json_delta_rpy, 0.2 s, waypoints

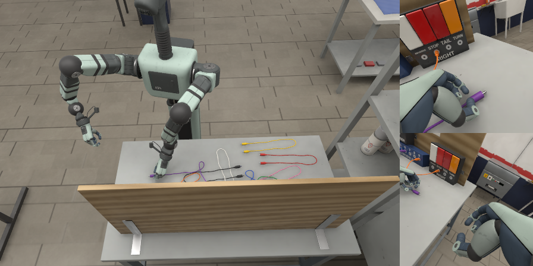R 403 -290 154, -11 41 -91, 97 26 0, 10, tips 14 24 91, 15 55 92, 5 37 63, -9 34 56. L 461 1 17, 15 -50 -86, -96 -29 0, 4, tips 15 -27 90, 15 -51 91, 5 -36 62, -8 -33 55. Base. Camera 1008 412 1247, -57 -16 -81, -23 97 -3

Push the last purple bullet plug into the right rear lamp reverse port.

{"right": {"position": {"x": 0.1, "y": 0.1, "z": 0.0}, "thumb": {"thumb_x": 0.0, "thumb_y": -0.6, "thumb_z": -0.3}, "index": {"index_x": 0.0, "index_y": 0.1, "index_z": 0.1}, "middle": {"middle_x": 0.0, "middle_y": -0.2, "middle_z": 0.5}, "ring": {"ring_x": 0.0, "ring_y": 0.0, "ring_z": 0.3}}, "left": {"position": {"x": 1.1, "y": -4.0, "z": -3.7}, "rotation": {"roll": 0.1, "pitch": 0.1, "yaw": 1.5}, "grip": 0.06, "thumb": {"thumb_x": -0.1, "thumb_y": 0.7, "thumb_z": 0.8}, "index": {"index_x": -0.3, "index_y": -1.2, "index_z": 0.8}, "middle": {"middle_x": 0.0, "middle_y": 0.0, "middle_z": 0.9}, "ring": {"ring_x": 0.0, "ring_y": 0.1, "ring_z": 0.0}}, "base": {"forward": 0.1, "left": 0.0, "turn_left": 0.0}}
